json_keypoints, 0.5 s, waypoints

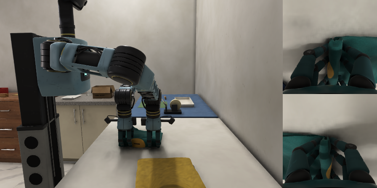R 413 -99 799, 2 10 -99, -18 -98 -10, 17, tips 18 -28 131, 19 6 132, -19 6 132, -19 -36 131. L 291 -76 799, 2 9 -100, 17 98 9, 22, tips 19 34 131, 19 -5 132, -19 -4 132, -19 34 131. Base. Camera 310 -958 1173, 6 98 -17, 100 -7 -3
{"right": {"points": [410.3, -110.8, 918.4, 416.2, -80.6, 800.9, 409.6, -117.1, 797.1], "thumb": [18.2, -27.5, 130.9], "index": [18.6, 5.9, 131.7], "middle": [-18.6, 6.3, 131.5], "ring": [-18.6, -36.3, 131.4]}, "left": {"points": [288.8, -87.1, 919.0, 294.4, -55.7, 801.4, 287.0, -97.2, 797.6], "thumb": [19.0, 33.7, 130.8], "index": [18.6, -4.8, 131.5], "middle": [-18.6, -3.7, 131.8], "ring": [-18.6, 34.0, 131.0]}, "base": [0.0, 0.0, 0.000]}

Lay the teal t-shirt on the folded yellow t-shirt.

{"right": {"points": [410.8, -109.7, 915.9, 415.1, -89.1, 797.3, 411.6, -108.7, 795.5], "thumb": [18.2, 3.2, 117.6], "index": [18.6, -34.7, 99.1], "middle": [-18.6, -34.1, 99.5], "ring": [-18.6, 10.9, 111.7]}, "left": {"points": [288.4, -85.0, 916.6, 292.4, -65.7, 797.8, 288.7, -85.3, 796.2], "thumb": [19.0, 1.3, 119.5], "index": [18.6, 34.7, 100.3], "middle": [-18.6, 36.5, 99.5], "ring": [-18.6, -13.8, 110.0]}, "base": [0.1, 0.5, 0.000]}
